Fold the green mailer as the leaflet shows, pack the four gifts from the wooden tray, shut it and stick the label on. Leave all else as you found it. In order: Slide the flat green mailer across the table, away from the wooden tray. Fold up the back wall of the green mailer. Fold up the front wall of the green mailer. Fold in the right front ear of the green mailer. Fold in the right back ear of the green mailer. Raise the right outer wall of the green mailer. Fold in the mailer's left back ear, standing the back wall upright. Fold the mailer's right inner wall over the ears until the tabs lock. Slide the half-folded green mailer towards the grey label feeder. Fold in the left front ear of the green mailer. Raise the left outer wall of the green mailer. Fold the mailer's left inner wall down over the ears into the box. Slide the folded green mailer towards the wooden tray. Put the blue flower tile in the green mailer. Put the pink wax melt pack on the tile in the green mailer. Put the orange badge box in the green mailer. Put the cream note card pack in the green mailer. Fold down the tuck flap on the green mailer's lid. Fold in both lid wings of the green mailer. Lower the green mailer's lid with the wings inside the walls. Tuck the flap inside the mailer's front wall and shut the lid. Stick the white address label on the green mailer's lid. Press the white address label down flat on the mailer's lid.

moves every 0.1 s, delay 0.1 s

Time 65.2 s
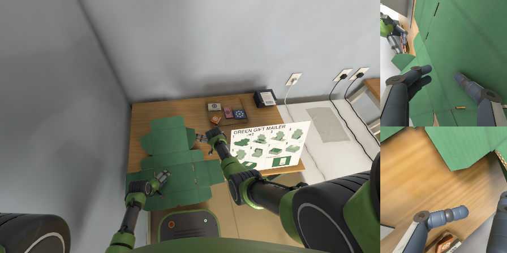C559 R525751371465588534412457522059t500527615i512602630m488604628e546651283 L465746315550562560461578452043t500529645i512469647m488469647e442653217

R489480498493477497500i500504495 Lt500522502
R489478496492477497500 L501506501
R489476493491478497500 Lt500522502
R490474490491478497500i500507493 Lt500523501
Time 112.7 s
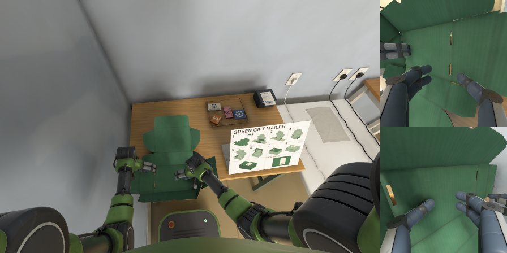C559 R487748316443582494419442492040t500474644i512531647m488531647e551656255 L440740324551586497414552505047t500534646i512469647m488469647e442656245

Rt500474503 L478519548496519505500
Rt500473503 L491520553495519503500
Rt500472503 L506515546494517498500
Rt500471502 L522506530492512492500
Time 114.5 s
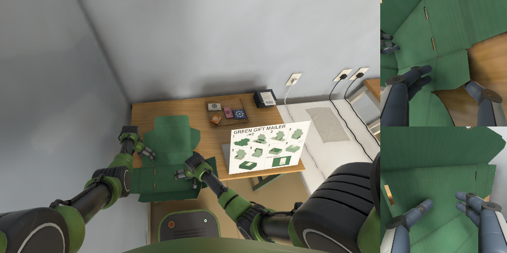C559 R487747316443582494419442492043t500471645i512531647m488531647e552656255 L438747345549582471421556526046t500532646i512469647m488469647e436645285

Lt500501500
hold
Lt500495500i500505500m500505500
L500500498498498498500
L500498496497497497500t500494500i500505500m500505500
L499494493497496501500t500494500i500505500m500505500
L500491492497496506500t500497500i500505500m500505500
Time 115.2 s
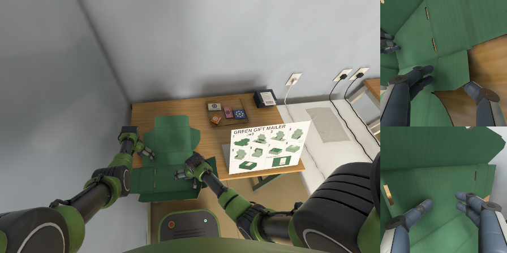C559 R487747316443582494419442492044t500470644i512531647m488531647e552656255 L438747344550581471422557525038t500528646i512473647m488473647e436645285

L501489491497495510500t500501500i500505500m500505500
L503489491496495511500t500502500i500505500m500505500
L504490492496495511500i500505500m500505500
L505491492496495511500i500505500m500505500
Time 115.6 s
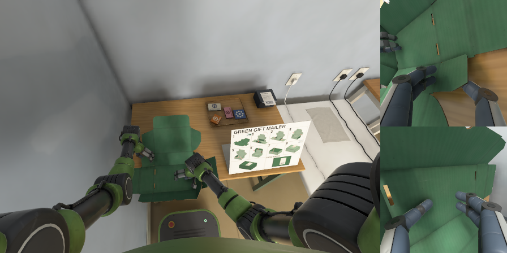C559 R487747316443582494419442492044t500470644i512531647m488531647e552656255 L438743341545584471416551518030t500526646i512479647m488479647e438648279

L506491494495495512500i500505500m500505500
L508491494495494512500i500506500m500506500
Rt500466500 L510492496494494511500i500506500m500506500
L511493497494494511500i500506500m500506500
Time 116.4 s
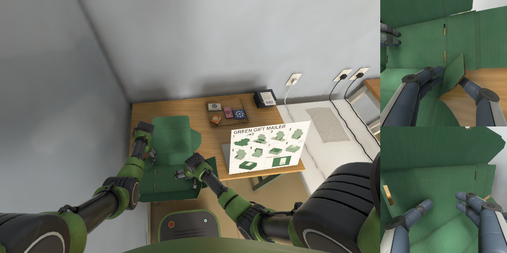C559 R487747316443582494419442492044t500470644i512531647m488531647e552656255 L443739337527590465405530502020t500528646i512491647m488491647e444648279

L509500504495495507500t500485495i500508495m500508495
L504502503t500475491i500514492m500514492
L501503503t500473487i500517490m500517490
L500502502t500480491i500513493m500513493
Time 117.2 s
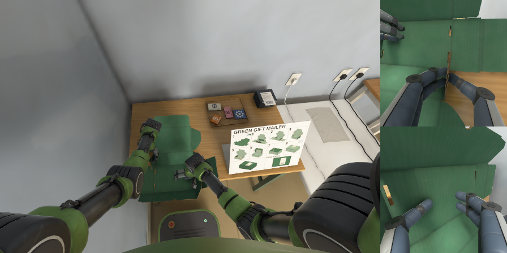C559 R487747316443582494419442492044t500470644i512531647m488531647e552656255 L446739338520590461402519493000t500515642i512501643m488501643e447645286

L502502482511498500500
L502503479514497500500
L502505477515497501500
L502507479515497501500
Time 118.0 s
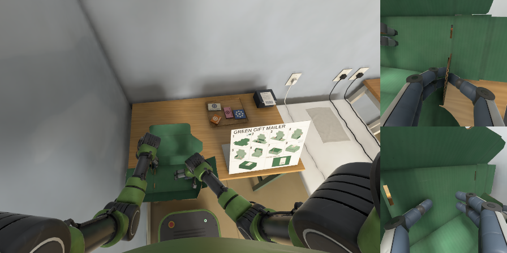C559 R487747316442582494419442492044t500470644i512531647m488531647e551656256 L447739330520597486402519493000t500514641i512500644m488500643e445654259

hold
hold
R501509500t500458497i500508500m500508500
R501506500t500449493i500517500m500517500
R501503500t500442490i500524500m500524500
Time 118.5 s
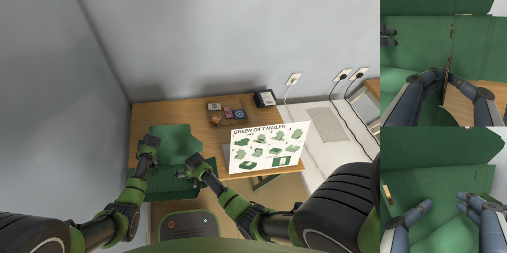C559 R487747316442581494419442492049t500468644i512534647m488534647e552656256 L447739330520597487402519493000t500514641i512500643m488500643e445654258

R503500500
R505490499
R507477499499501499500 Lt500483493i500517490m500517491
R508462499499503498500
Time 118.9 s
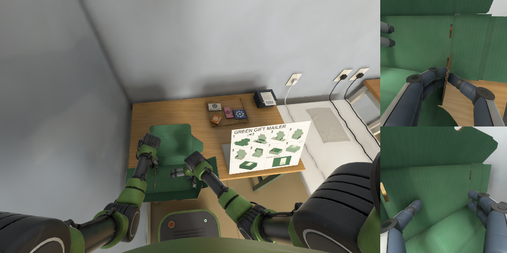C559 R486743317442581495419442492089t500448645i512554647m488554647e553656255 L448739330520597487402519493000t500514641i512500643m488499643e446654258

R508449502500505496500t500481492
R514441503501508494500t500516506 Lt500481492i500515492m500515492
R524444502500510492500t500526509
R538455501500512491500t500526508
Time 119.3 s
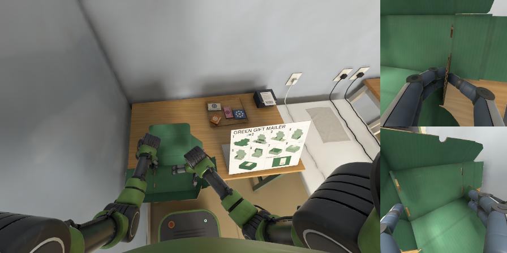C559 R490726316446584498416446497117t500422640i512555647m488556647e555656249 L447739329519597486402519493000t500514641i512500644m488500643e444654257

R550467500499512491500
R559478498499512491500t500507501
R562486497499511492500
R564493495499510493500
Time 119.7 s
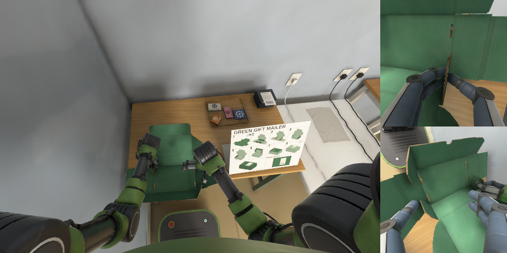C559 R507715317455589505411455510096t500442645i512555647m488556647e559655243 L447739329520597486402519493000t500513641i512500644m488500643e445654257

R564499494499508494500
R564504493499508495500
R563509493500507496500
R562516494500507498500
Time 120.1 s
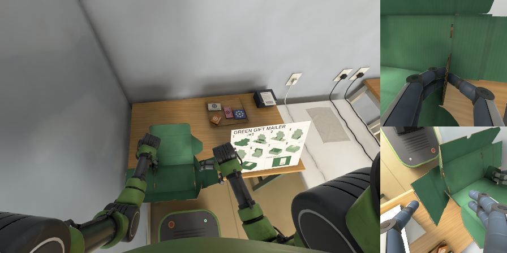C559 R528715315461592508410461519096t500443645i512555647m488556647e559653233 L447739329520597486402519493000t500513641i512500644m488500643e445654257

R560522495500507499500
R559526496500507500500
R556527496500506500500
R540520497
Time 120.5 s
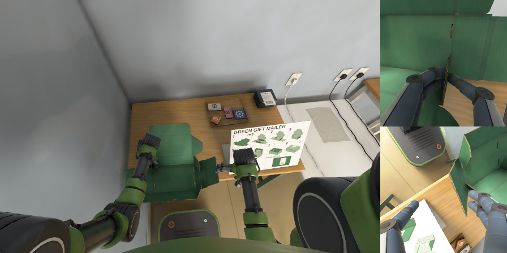C559 R548722314462592511412461526096t500443645i512555647m488556647e553652228 L447739330520597486402519493000t500513641i512500644m488500643e445654257

R521511498501502499500 Lt500482492i500516491
R507504500
R501501500500501499500
hold
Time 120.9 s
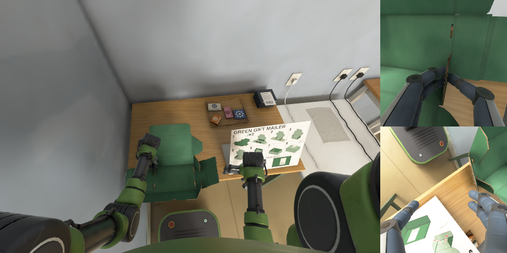C559 R556726314463592512412461528096t500443645i512555647m488556647e549652228 L447739329519597486402519493000t500513641i512500644m488500643e445654257

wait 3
R500500500
R501500500
hold
hold
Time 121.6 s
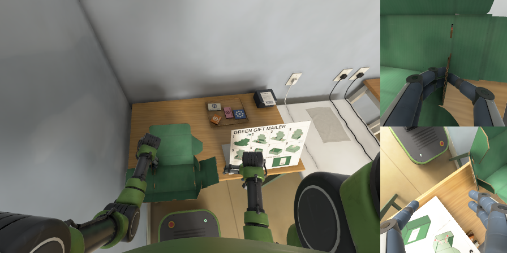C559 R556726314463592512413461529096t500443645i512555647m488556647e549652228 L447739329519597486402519493000t500513641i512500644m488500643e445654257

hold
R497515498495499502500t500496500i500504500m500504500
R493528495490498504500t500490500i500511500m500510500
R487532493488499505500i500510500m500510500
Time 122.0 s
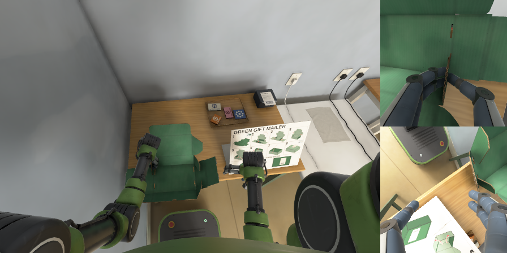C559 R556727313463592511413461529097t500442645i512556647m488556647e549653229 L447739330520597486402519493000t500513641i512500644m488500643e445654257

R482524491490501506500
R476509490494506505500 Li500517490
R471495489497511503500
R467485488499514501500
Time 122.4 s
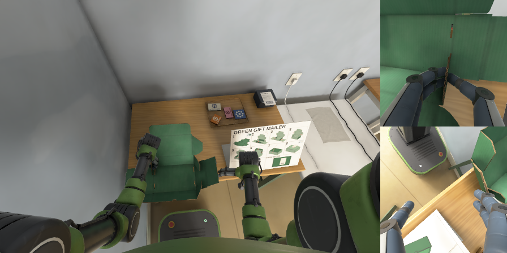C559 R551735310457590500415459535116t500433645i512566647m488566647e550654234 L447739329519597486402519493000t500513641i512500644m488500643e444654257

R465481487500516500500
R464483487500518500500
R463486487500519500500 L500506497500500499500
R462490488501520501500 L501507494506499500500
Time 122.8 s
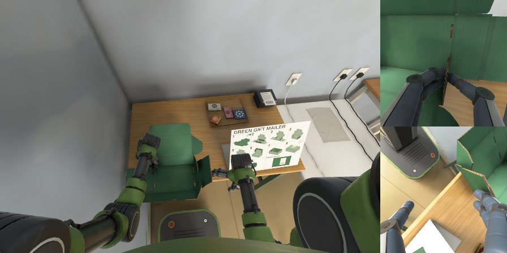C559 R540730307457590508423459550116t500433645i512566647m488566647e554652228 L447739330520597486402519493000t500513641i512500644m488500643e445654257

R462493489502520501500 L502508490513498500500
R470497490503521501500 L503509486518497501500
R478501491504521501500 L502509485520496501500i500515491
R485504492504522501500i500501499 L502510485520496502500
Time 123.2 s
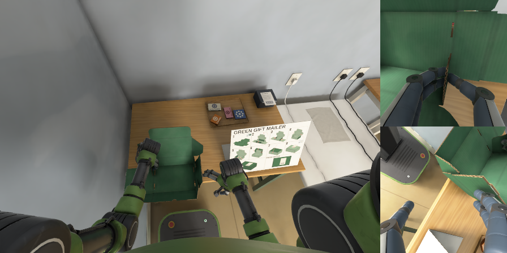C559 R527728303461590519437458565116t500433645i512565647m488566647e561651223 L447740328519598498402519493000t500513641i512500644m488500643e444656248

R487506493505522501500 L502511486520496503500
R489507494505522501500 L502513486519496504500
R490507494506522502500i500502500 L503514486518497505500
R490507495507521502500 L504516488513498505500
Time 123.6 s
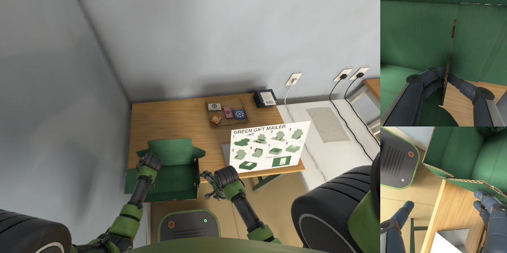C559 R523729301467588534455454577116t500433645i512565646m488566647e568649220 L448742324515596522402517493000t500513641i512500644m488500643e441655234

R490508496507521501500 L505516491
R492509496507521501500 L505516492501500502500
R494510495507522501500
R497510494507522501500 L503514494498500500500
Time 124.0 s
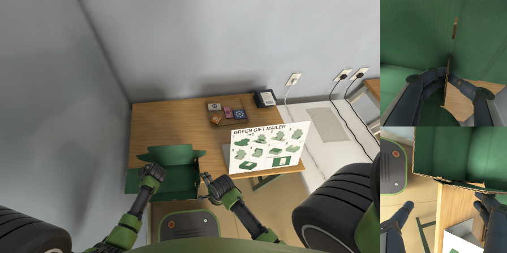C559 R520732300476584548476447581117t500433645i512567646m488566647e575647221 L449744323509593535401513493000t500514641i512500643m488500643e440655229

R498510493507522501500i500499500 L502513495
R498510493507521501500
R498510494506520501500
R498507496504514501500
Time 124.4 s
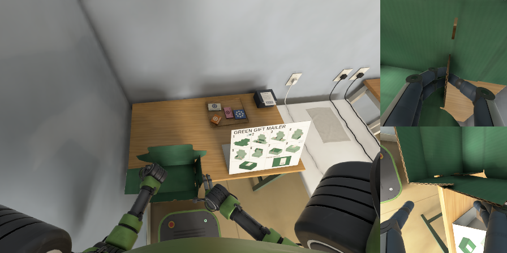C559 R519735298489579560498440580116t500433645i512567646m488566647e583646226 L449744323509593535401512493000t500514641i512500643m488500643e439655229

R499504498
R500501499501503500500
hold
hold
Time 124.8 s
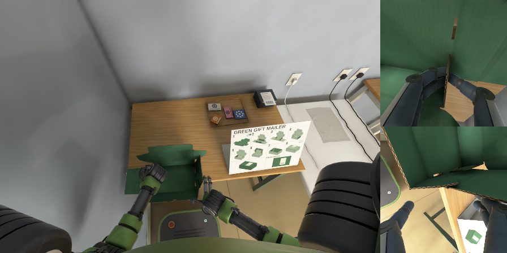C559 R519737297496577564508437577116t500433645i512566647m488566647e586647230 L449744323509593535401512493000t500514641i512500643m488500643e439655229

hold
hold
R494498500500507500500 L501513495
R489496500499514500500 L500514496
R484495500499519501500
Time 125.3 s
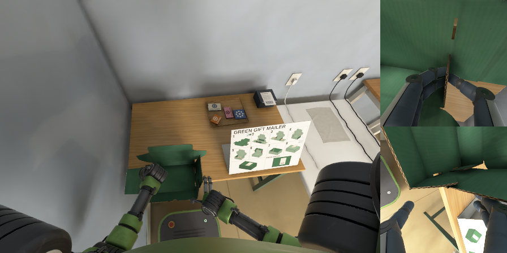C559 R519737297498577564509436577116t500433645i512566647m488566647e586647231 L449744323509593535401512493000t500514641i512500643m488500643e439655230

R484496500498521501500
R485496501497521501500
R487496502495520501500
R488494509491513503500
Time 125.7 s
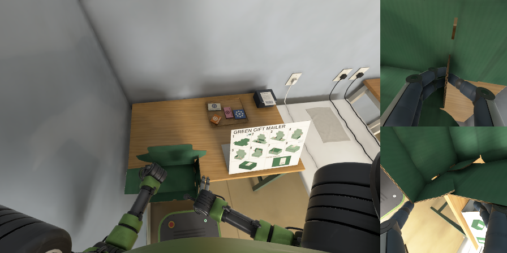C559 R514735297512578562527438573116t500433645i512566647m488566647e582649237 L449744323509593535401512493000t500514641i512500643m488500643e439655230

R488492516487506506500
R485491521486501507500
R481491523487498507500
R478493523489498505500t500500501
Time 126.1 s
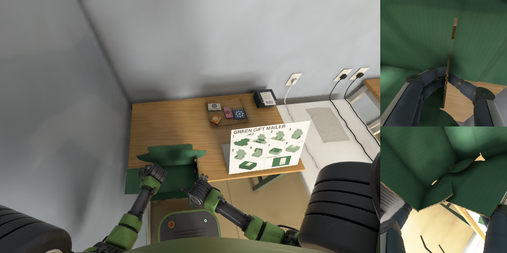C559 R510733300514585550539449577117t500433645i512566646m488566647e575652237 L449744323509593535401512493000t500514641i512500643m488500643e439655230

R476495523490498505500
R476497523491503505500t500501501
R478498523492507505500i500499501
R483499518494507503500i500498501
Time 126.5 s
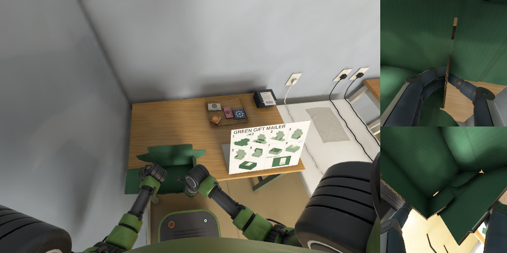C559 R503731307508592539541461582119t500431645i512567646m488566647e565654241 L449744323509593535401512493000t500513641i512500643m488500643e439655230

Rt500503500
Rt500504501i500495501m500498500
Rt500508502i500491502m500494501
Rt500510503i500488503m500492502
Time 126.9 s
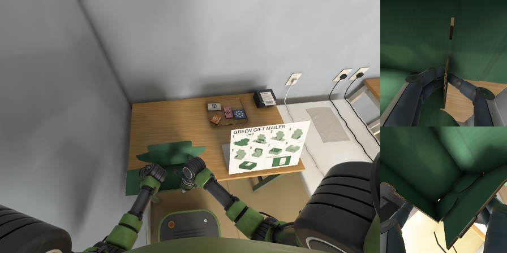C559 R499731310508594534547466581118t500433645i512569646m488566647e560655245 L449744323509593535401512493000t500513641i512499643m488500643e439655230

Rt500507502i500492502m500496501
Rt500502500i500494501m500500501
Rt500498499i500496501m500503499
R495502501499501501500t500497499i500498501m500504499 L499511496
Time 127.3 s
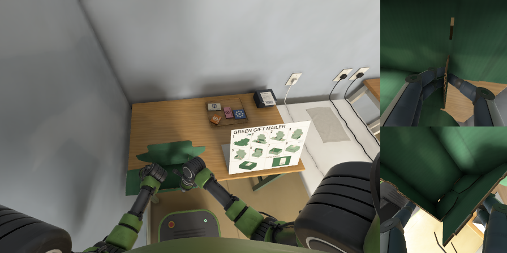C559 R499731311508594534548466581109t500437647i512566646m488560648e560655245 L449744323509593535401512493000t500513640i512499643m488500643e439655230

R490504500497505502500 L499508497496500499500
R486506500495507503500t500498500i500498501m500503499 L499505498495500499500
R485507501493506504500 L499502499494500499500
R487508502493504505500t500501501i500493502m500501500 L499501500495500499500
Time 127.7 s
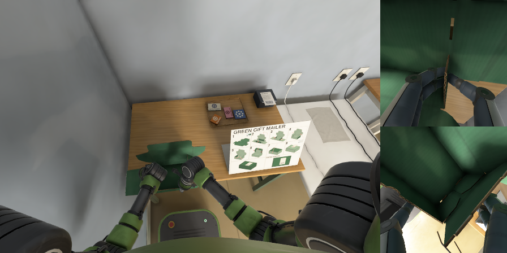C559 R497732310508595531552469579117t500433646i512570645m488564647e559655246 L449744323509594532401512493000t500513641i512499644m488500643e439655231

R491508502493502505500t500505501i500488503m500497501
R494508501494502504500 L500502499
R496508501495502504500
R496508500496502503500t500505501i500492502m500497500
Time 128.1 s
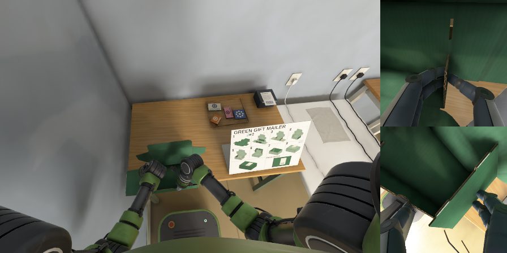C559 R494733310505597525557477579115t500434646i512569646m488564647e557656248 L449744323510595529401513492000t500513641i512499644m488500643e440655231

R494507499498502501500t500505501i500492502m500496501
R491506499499502501500t500504501m500496501
R488506499500502501500t500502500i500496501m500496501
R489506498500498501500t500500499m500496501 L500504498500500500500
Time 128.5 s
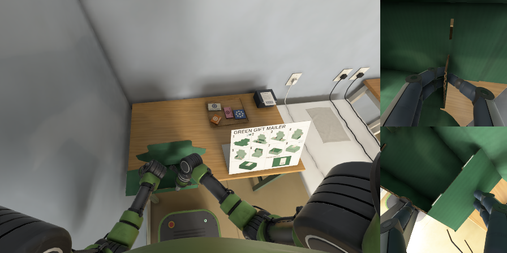C559 R492735310505597522558479578112t500437647i512565647m488566646e556656250 L449744323510595529401513492000t500513641i512499644m488500643e440655231

R492506496500491501500t500499500i500499500m500495501 L500507497501500500500
R497506495499484501500t500499500m500495501 L500510496503501500500
R502507493498480502500m500494501 L500513495503501500500
R505507493497478502500 L500514495503500500500
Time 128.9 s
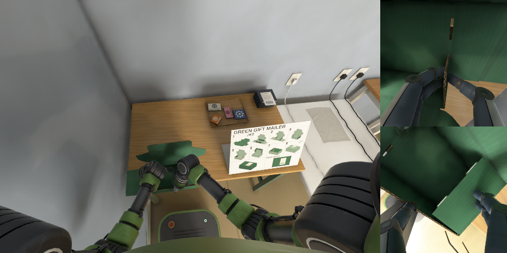C559 R489736309503597523553479582115t500435646i512564647m488570645e555656251 L449744323510595531401513492000t500513641i512498644m488500643e440655231

R506508494497478502500t500498500i500502500m500495502 L500514495
R506508495496478501500m500494503
R506508497496481501500m500492504
R504507498496487501500m500490504
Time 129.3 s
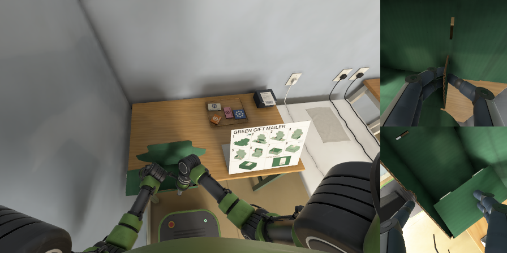C559 R491737308497598522532480593118t500434646i512565647m488572644e554656252 L449744323509593535401513493000t500512640i512498644m488500643e439655230

Rm500489504
Rm500488504
Rm500487504
R500500500500500500500m500487504 L500500500500500500500
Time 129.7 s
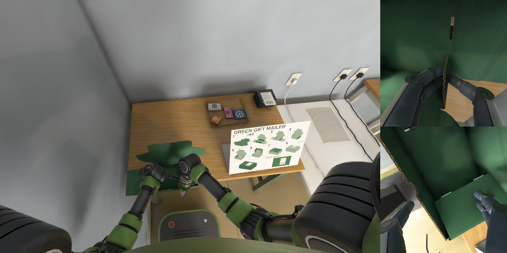C559 R492738307494598520521482596118t500433646i512566647m488571646e554656252 L449744323509593535401513493000t500512640i512498644m488500643e439655230

R500500500m500487503
Rm500487502 L500501501
hold
Rm500492501
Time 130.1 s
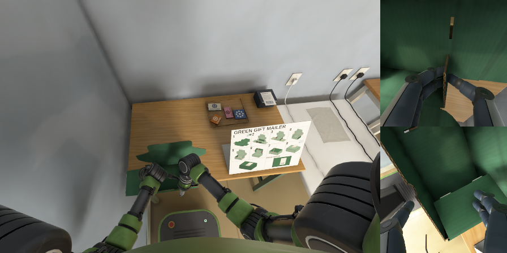C559 R491737307494598521521481596115t500433646i512566647m488564648e554656251 L449744322509593535401512493000t500513641i512498644m488500644e440655229

Rm500495501
R504504497498498501500m500496501 L500505499
R507507495496494501500m500497501 L500510496499500500500
R510509494494488501500m500498501 L500511496
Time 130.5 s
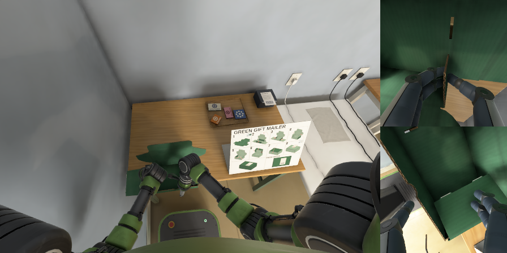C559 R491737307494598520521481596114t500433646i512566647m488561648e554656252 L449744323509593535401513493000t500513641i512498644m488500644e440655229

R511509495494484501500m500499501 L500511496498501500500
R511509497494481501500m500498501
R511509499494480500500m500498500
R509507499495483500500
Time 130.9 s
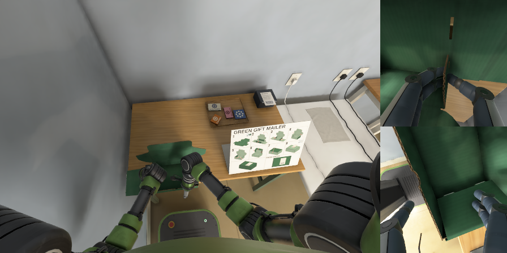C559 R494740306490599514505487599115t500433646i512566647m488564648e553656253 L449744323509593535401512493000t500512640i512498644m488500643e439655230

Rm500499500
hold
Rm500501500
hold
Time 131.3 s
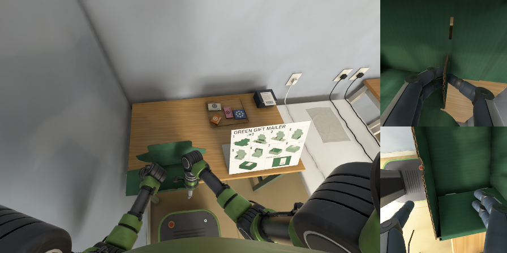C559 R496741306488599509491490599115t500433646i512566647m488564647e552656255 L449744323509593534401512493000t500512640i512498644m488500643e440655229

hold
R506502501500492500500t500504500i500495500m500495500
R511503501502485500500m500496500
R515503502503479500500i500495500m500496500
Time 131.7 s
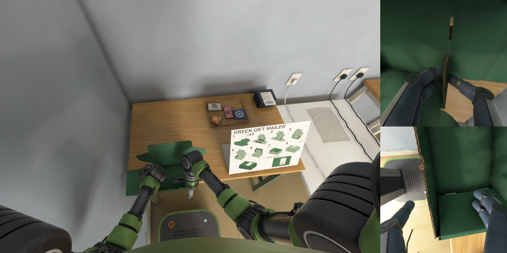C559 R497741306488599509489490599114t500434646i512565647m488564647e552656255 L449744323509593534401512493000t500512640i512498644m488500643e440655230

R515503502503477499500t500503500i500495500m500495500
R514502502503477499500t500504500i500495500m500495500
R512502503503477500500i500495500m500495500
R511502504503477500500t500503499i500495500m500494500
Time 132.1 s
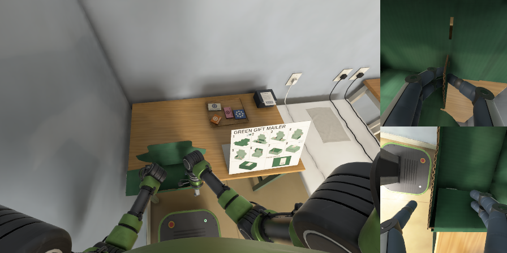C559 R501742307485598509461486591103t500440646i512558647m488561646e552656254 L449744323509593534401512493000t500512640i512498644m488500643e440655229

R510503505503477501500t500503500i500495500m500494501
R509503505503477501500t500504500i500495500m500493501
R509502506503477501500t500505500i500495500
R508502506503477501500i500495500
